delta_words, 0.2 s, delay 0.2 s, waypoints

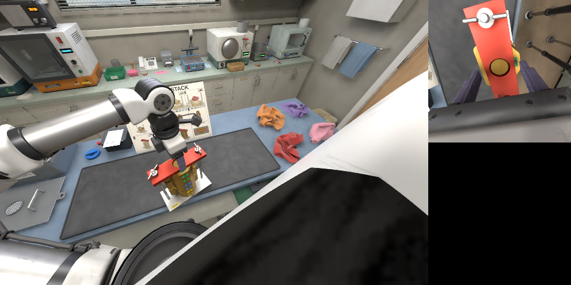R -123 387 270, 2 100 -3, 60 -4 -80, 70. Base. Camera 610, 0 75 66, 100 0 0

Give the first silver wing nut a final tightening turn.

R right 1 down 17 near 1 tipaway 0 B500500500
